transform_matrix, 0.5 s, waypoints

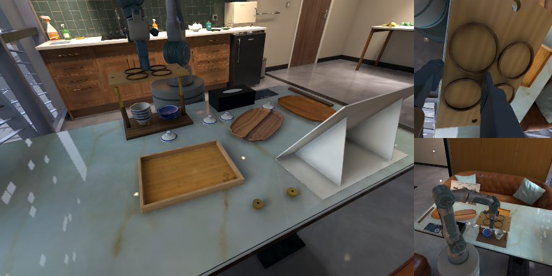R 233 -313 994, 25 -10 -96, 90 -34 27, 71. Base. Camera 988 -703 1187, -60 57 -56, 71 71 -3
matrix: 0.358 0.900 0.247 0.233 0.934 -0.344 -0.098 -0.313 -0.004 0.266 -0.964 0.994; gripper: 0.071
base: 0.000 0.000 0.000

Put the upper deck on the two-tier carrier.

matrix: 0.358 0.898 0.256 0.229 0.934 -0.346 -0.093 -0.313 0.005 0.272 -0.962 0.931; gripper: 0.061
